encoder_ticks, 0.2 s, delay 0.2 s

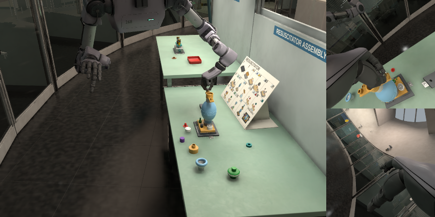R joints -20 14 135 -23 -35 16, 450 -343 472, 69 -31 -65, 71 12 69, 96, tips 15 -12 123, 26 105 124, 5 106 125, -16 106 122, -40 102 103. L joints -22 48 121 81 -90 -87, 242 333 248, -3 0 -100, 33 94 -1, 6, tips 15 -33 124, 21 -55 126, 5 -52 124, -12 -43 56, -28 -40 51. Torso joints 645. Base. Camera 1580 -519 916, -82 35 -45, 40 92 -2
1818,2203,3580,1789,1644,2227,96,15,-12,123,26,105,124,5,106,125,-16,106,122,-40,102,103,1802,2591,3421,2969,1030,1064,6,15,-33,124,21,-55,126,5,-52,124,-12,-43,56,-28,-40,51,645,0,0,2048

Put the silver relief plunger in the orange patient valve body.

1818,2204,3580,1789,1644,2228,96,15,-12,123,26,105,124,5,106,125,-16,106,122,-40,102,103,1802,2592,3421,2969,1030,1064,9,15,-31,124,21,-57,126,5,-55,124,-12,-43,56,-28,-40,51,645,0,0,2048
